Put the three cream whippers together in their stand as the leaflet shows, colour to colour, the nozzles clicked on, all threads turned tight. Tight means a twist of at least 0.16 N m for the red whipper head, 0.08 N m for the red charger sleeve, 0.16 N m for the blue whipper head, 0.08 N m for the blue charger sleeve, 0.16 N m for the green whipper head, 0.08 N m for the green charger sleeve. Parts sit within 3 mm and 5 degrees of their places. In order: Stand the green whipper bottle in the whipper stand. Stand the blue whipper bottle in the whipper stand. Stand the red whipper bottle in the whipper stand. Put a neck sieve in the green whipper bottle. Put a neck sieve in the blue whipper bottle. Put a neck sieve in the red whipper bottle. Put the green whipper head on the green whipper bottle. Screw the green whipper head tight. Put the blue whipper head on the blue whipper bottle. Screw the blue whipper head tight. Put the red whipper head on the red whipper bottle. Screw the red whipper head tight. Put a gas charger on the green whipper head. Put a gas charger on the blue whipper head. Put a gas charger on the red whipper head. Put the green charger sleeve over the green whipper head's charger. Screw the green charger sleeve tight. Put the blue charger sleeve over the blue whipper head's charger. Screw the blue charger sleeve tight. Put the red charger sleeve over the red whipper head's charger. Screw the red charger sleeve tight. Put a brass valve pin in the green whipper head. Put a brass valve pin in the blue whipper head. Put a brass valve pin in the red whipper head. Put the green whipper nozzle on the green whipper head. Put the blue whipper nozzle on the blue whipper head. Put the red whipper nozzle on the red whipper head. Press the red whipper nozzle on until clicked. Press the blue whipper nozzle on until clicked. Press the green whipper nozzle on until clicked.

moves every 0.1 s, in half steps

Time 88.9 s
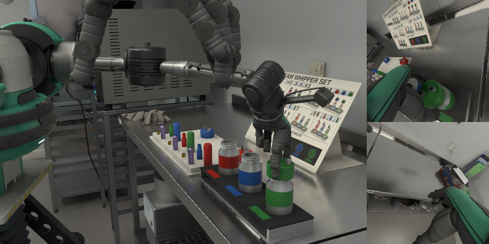C514 R492505326500600500599500486096t515488623i521606624m504606625r487607622l472604602e413512293 L548571431501600500458500409062t515492624i524415625m506415625r490460566l479461560e476517468

L505498496i500505500m500505500
L503498495t500495500i500505500m500505500
L501500498500506500500t500501500i499500500m500505500
L501502498500524500500t501494500i499503500m500503500
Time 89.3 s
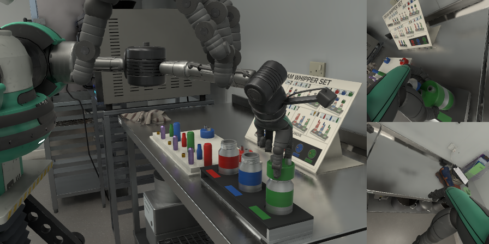C514 R492505326500600500599500486096t515488623i521606624m504606625r487607622l472604602e413512293 L548571430500600500458501409053t515488624i524419625m506420625r490460566l479461560e476517466

L500506500500548500500t502483498i499508499m500507498r500500498l500500498
L500508500500580500500t502472495i499514498m500512497r500500497e503494598
L499510502500602500500t502472494i499514498m500514496l501500497e497492617
L499510502499614502500t502471494i499516498m500515497r500500497e488494619
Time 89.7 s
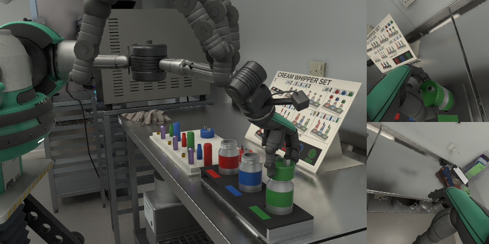C514 R492505326500600500599500486096t515488623i521606624m504606625r487607622l472604602e412511293 L548572430500600501420501440050t515486624i523420625m506420625r490460564l479461557e476516483

L499510502499616502500r500500497l501500497e479500612
L500510500499616502500e477506595
L498510499499614502500r500500497l500500498e476508576
L498510499499608502500r500500497l500500498e478512556
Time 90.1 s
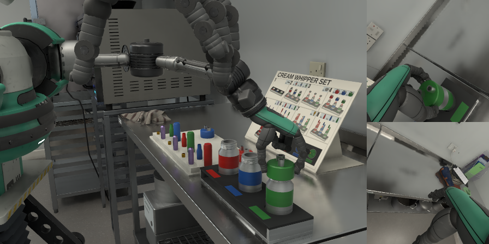C514 R492506326500600500599500486096t515488623i521606624m504606625r487607622l472604602e413512293 L548572430500600501401499514050t514486624i524420625m506421625r491460561l479461555e472516502

L498510499497600501500e485510535
L499510502497596501500e495518513
L499510502500594500500r499499498l500499499
L502510501500594500500
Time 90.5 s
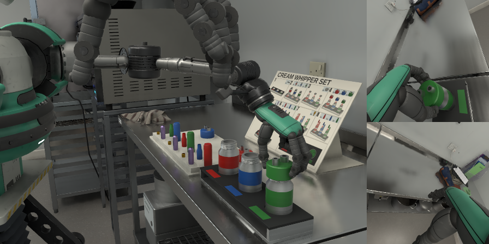C514 R492505326500600500599500486096t515488623i521606624m504606625r487607622l472604602e413512293 L548572430500600501431500573050t514486624i524421625m506421625r491460558l479461553e471519506

L502510501499596502500
L500510500499598502500r500499499l500499499
L500510500499588502500
L500510500499574502500
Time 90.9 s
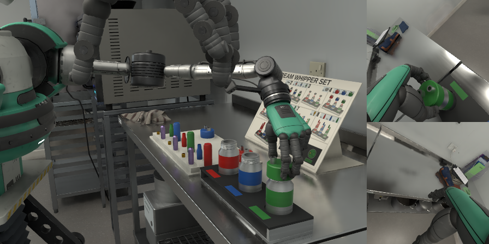C514 R492505326500600500599500486096t515488623i521606624m504606625r487607622l472604602e413512293 L549572430501600500488500599050t515486624i524421625m506421625r490459557l478459552e475523492

L497510501499548502500t502470493r500498499l500499499
hold
L499510502502506501500
hold
